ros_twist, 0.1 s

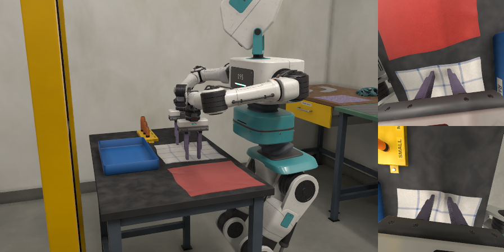R 309 -304 813, 0 -1 -100, -99 10 0, 42. L 333 -75 814, 0 0 -100, 99 -10 0, 41. Base. Camera 812 1323 1313, -31 -92 -24, -95 32 -1

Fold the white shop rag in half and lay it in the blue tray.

right_twist: {linear: {x: 0.000, y: -0.005, z: 0.000}, angular: {x: 0.05, y: -0.03, z: 0.00}}
right_gripper: {position: 0.038}
left_twist: {linear: {x: -0.004, y: 0.001, z: 0.000}, angular: {x: 0.00, y: 0.00, z: 0.00}}
left_gripper: {position: 0.037}
cmd_vel: {linear: {x: 0.000, y: 0.000}, angular: {z: 0.00}}
